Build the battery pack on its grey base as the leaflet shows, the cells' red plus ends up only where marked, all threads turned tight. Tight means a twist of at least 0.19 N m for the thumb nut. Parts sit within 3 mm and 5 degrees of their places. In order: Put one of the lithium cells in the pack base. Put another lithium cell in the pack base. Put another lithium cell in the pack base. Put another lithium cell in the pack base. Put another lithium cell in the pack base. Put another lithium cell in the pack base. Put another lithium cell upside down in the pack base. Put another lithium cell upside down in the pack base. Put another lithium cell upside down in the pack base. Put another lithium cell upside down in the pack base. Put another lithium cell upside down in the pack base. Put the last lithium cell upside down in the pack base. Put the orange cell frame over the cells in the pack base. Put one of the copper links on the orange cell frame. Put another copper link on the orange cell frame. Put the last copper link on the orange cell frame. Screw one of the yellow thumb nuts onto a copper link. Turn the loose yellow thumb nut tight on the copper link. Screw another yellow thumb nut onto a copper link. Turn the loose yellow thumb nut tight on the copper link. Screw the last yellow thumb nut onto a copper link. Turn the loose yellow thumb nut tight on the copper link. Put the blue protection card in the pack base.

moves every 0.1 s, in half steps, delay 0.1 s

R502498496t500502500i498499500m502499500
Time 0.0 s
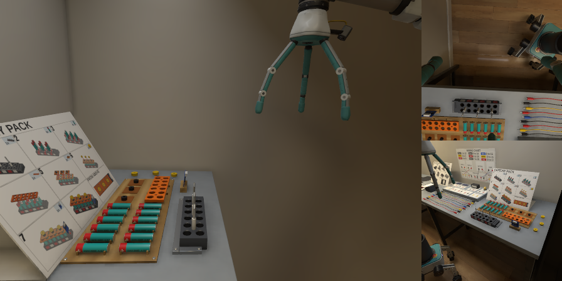C512 R550508381500600500462500407175t500404700i583548700m417548700e636460373

Rt500503499i496498500m504498500
Rt500520505i483490505m517490505
Rt500520505i483490505m517490505
Rt500520504i483490504m517490504
Rt500520503i483490503m517490503
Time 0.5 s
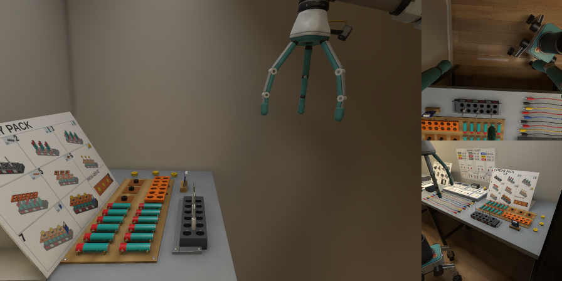C512 R550508381500600500462500407153t500417703i572542703m428542703e636460373

Rt500520502i483490502m517490502
Rt500520501i483490501m517490501
Rt500520500i483490500m517490500
Rt500520499i483490499m517490499
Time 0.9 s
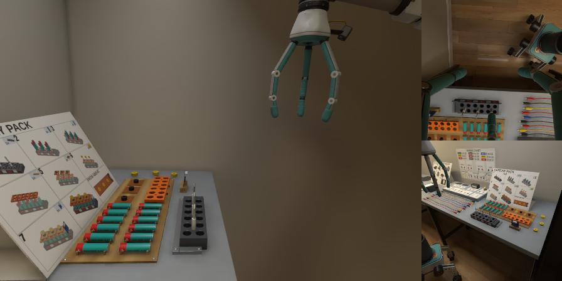C512 R550508381500600500462500407094t500447706i547527706m453527706e636460373

Rt500520498i483490498m517490498
Rt500519497i487492498m513492498
Rt500519496i490494497m510494497
Rt500519495i493496497m507496497
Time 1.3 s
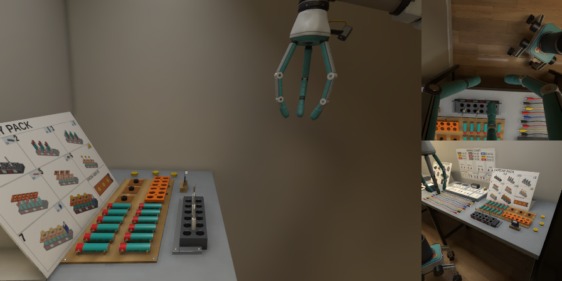C512 R550508381500600500462500407044t500475704i526515705m474515705e636460373

Rt500519494i494497497m506497497
Rt500518493i495497497m505497497
Rt500518493
R502496496t500517492i498499499m502499499
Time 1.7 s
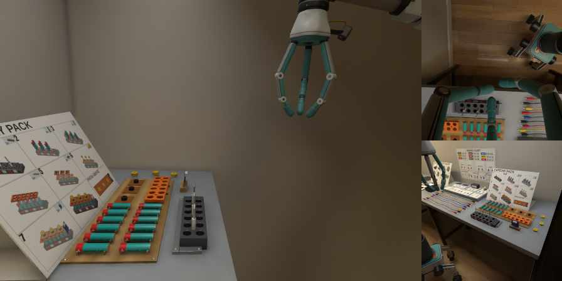C512 R550508381500600500462500407014t500500697i517510701m483510701e636460373

R500494494t500517491
Rt500516490
Rt500515490
R502498496t500515489
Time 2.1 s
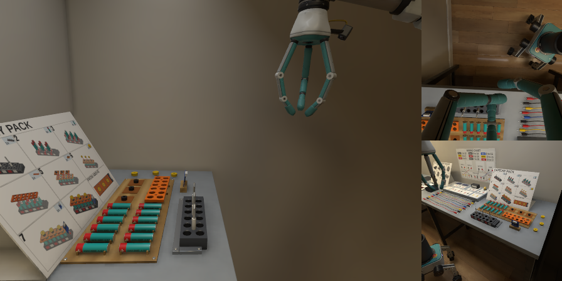C512 R550508381500600500462500407025t500521687i516509700m484509700e636460373

Rt500514488
Rt500514488
Rt500512487
Rt500509489
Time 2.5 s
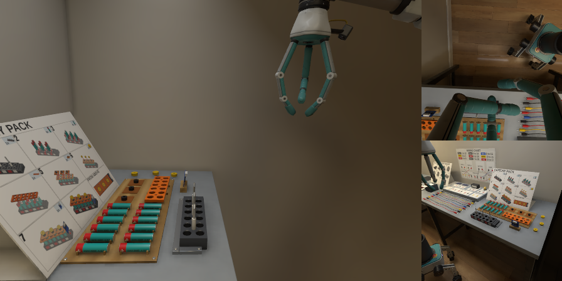C512 R550508381500600500462500407039t500543669i515509700m485509700e636460373

Rt500505491
Rt500503493e504500507
R500498497
Re505490509
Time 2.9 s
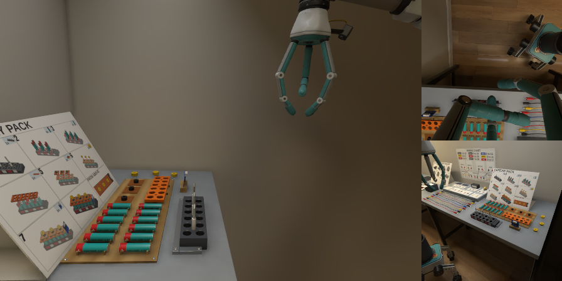C512 R550508381500600500462500407046t500553656i515509700m485509700e636460373

Re506488510
Re508484512
Re508482512
Re508480512
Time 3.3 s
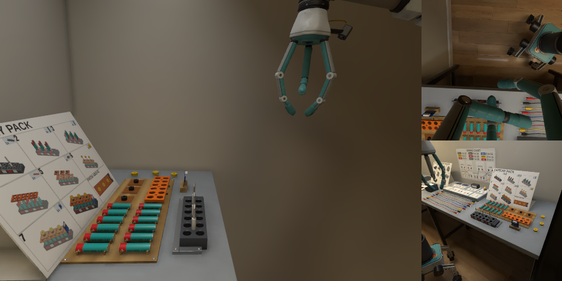C512 R550508381500600500462500407046t500553654i515509700m485509700e636457374

R500500497e509478513
Re509476513
Re509472516
Re509470516
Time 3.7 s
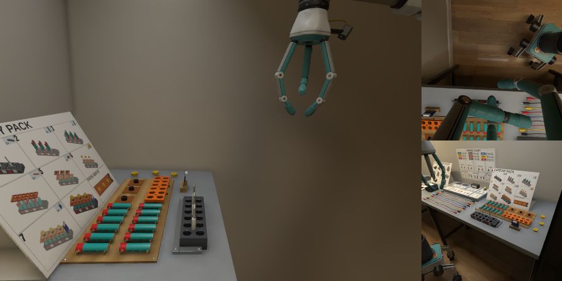C512 R550508381500600500462500407046t500553654i515509700m485509700e637453375

Re509468516
Re509468516
Re509468516
Re507468518
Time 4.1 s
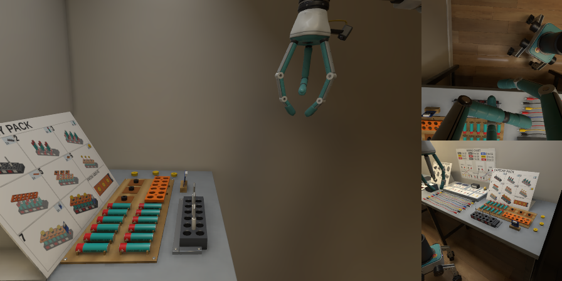C512 R550508381500600500462500407046t500553654i515509700m485509700e638447377

R502498496e507468518
Re507468518
Re506468519
Re506468519
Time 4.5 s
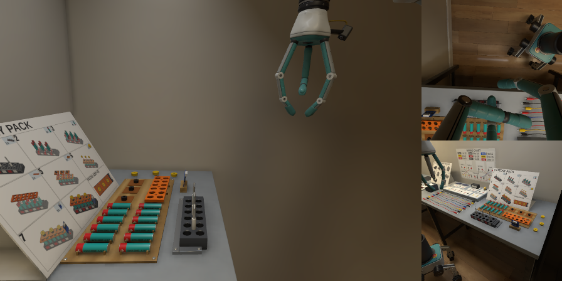C512 R550508381500600500462500407046t500553654i515509700m485509700e639440379

Re504466517
Re504468517
Re503468516
Re503470516
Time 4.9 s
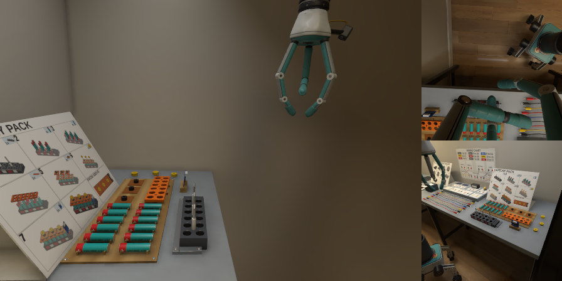C512 R550508381500600500462500407046t500553654i515509700m485509700e639434382

Re503470516
Re501470517
Re501468517
Re501468517
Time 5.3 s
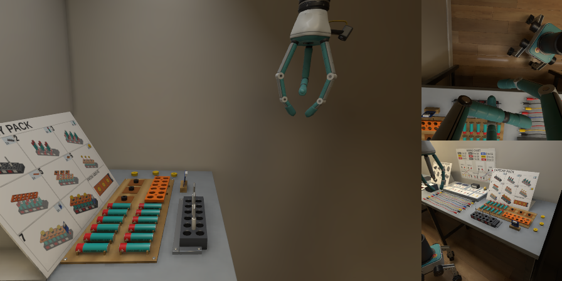C512 R550508381500600500462500407046t500553654i515509700m485509700e639428384

Re500468516
Re500470516
Re499470514
R500496497e499472514
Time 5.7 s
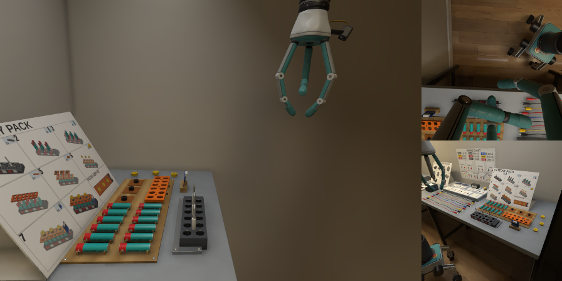C512 R550508381500600500462500407046t500553654i515509700m485509700e638422386

Re499472514
Re499470514
Re497470515
Re498474513
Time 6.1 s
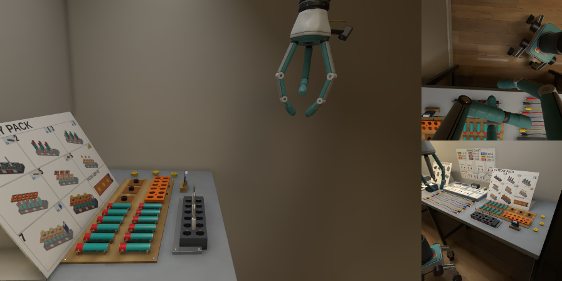C512 R550508381500600500462500407046t500553654i515509700m485509700e637417388

R500496494e498478510
Re499484508
hold
Re502490506
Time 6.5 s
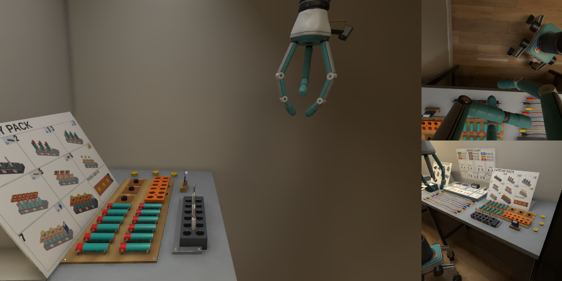C512 R550508381500600500462500407046t500553654i515509700m485509700e636412390

hold
Re503492503
hold
hold
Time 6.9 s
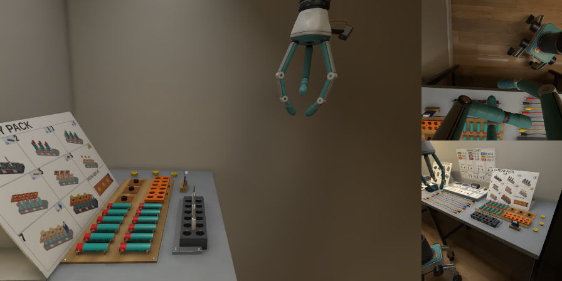C512 R550508381500600500462500407046t500553654i515509700m485509700e635411391

hold
hold
B500499501
B500494506
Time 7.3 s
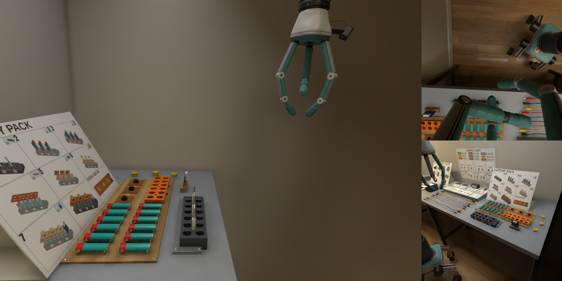C512 R550508381500600500462500407046t500553654i515509700m485509700e635410391

B501484514
B502473523
B503463532
B504455539
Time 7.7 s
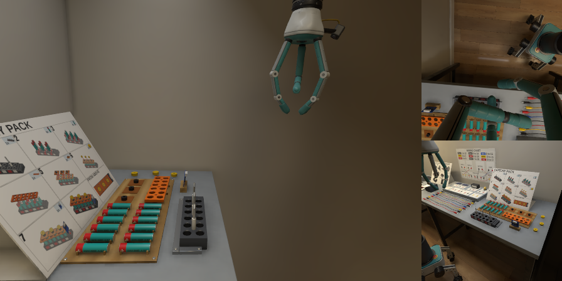C512 R546507384500600500466500406046t500553654i515509700m485509700e632411398

B505449545
B506444550
B507441554
B507439556
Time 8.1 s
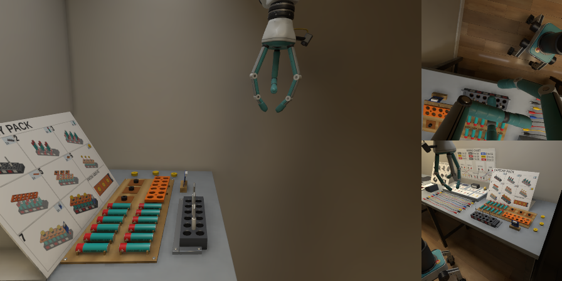C512 R536508400500600500479500402046t500553654i515509700m485509700e621411422

B507440555
B506441553
B506445550
B505450546
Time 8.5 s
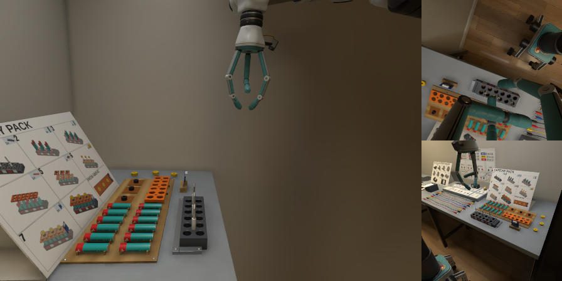C512 R523508414500600499493500400046t500553654i515509700m485509700e600410450

B505456540
B504464532
B502473524
B501484515
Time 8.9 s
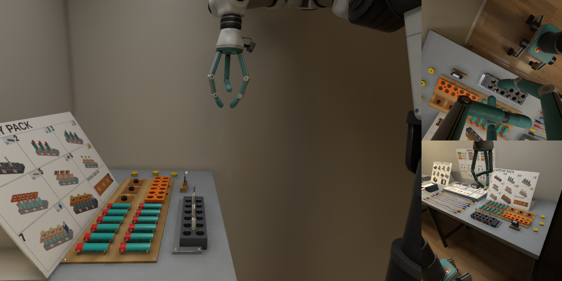C512 R510508424500600499506499400046t500553654i515509700m485509700e583410468

hold
hold
hold
hold
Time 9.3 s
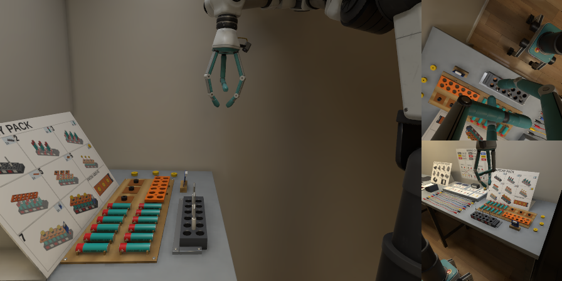C512 R508508424500600500508500400046t500553654i515509700m485509700e578410471

hold
hold
R501500504 B500500500
R500500494496498501500
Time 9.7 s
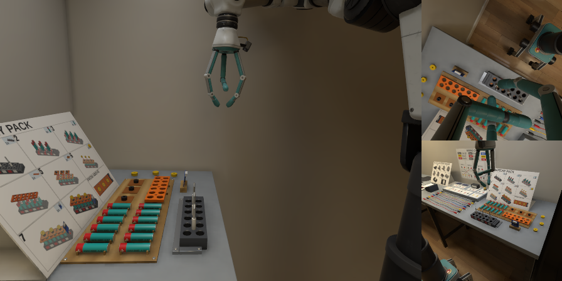C512 R508508424500600500507500400046t500553654i515509700m485509700e579410471

R500502475490494502500e508512506
R497506453479490505500e513520509
R493508430465484509500e516530513
R485506407452478514500e518538516
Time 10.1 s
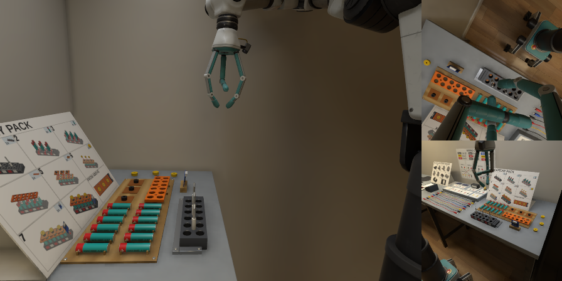C512 R507509420499600493511493401046t500553654i515509700m485509700e579411472

R474498385441476521500e519548520
R458488372433476531500e519556520
R442474364428478541500e518566522
R424458368426484551500e515574521
